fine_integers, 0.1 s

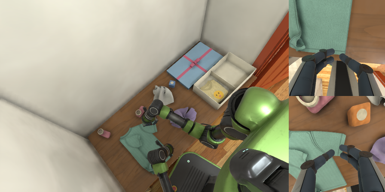R 493 -151 69, -2 -3 -100, -52 -85 4, 12, tips 0 -14 144, 12 15 146, -12 15 146. L 296 -30 66, 1 4 -100, -29 -96 -4, 12, tips 0 15 144, 12 -14 146, -12 -14 146. Base. Camera 185 80 1257, 35 -29 -89, -83 -54 -15
49270,-15133,6894,29918,-8428,-227,1163,0,-1400,14399,1151,1457,14565,-1151,1489,14558,29611,-3034,6623,-30701,4485,-23,1162,0,1473,14439,1151,-1399,14588,-1152,-1399,14585,0,0,0

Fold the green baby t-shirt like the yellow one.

48869,-15604,4228,29297,-10654,-135,1836,0,-1850,14597,1151,1722,14709,-1151,1672,14700,29129,-3708,4180,-30827,4142,18,1611,0,1733,14543,1151,-1604,14707,-1151,-1603,14705,0,24,3
